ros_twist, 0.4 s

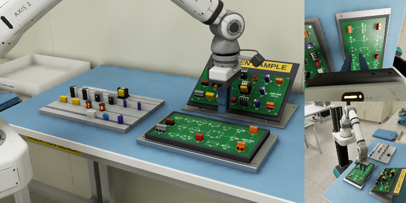R 675 -180 98, -1 0 -100, -92 -40 0, 22. Base. Camera -53 -915 553, 51 76 -39, 82 -57 -5

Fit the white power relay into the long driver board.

twist: {linear: {x: -0.126, y: 0.192, z: -0.001}, angular: {x: 0.00, y: 0.00, z: 0.00}}
gripper: {position: 0.022}
cmd_vel: {linear: {x: 0.000, y: 0.000}, angular: {z: 0.000}}
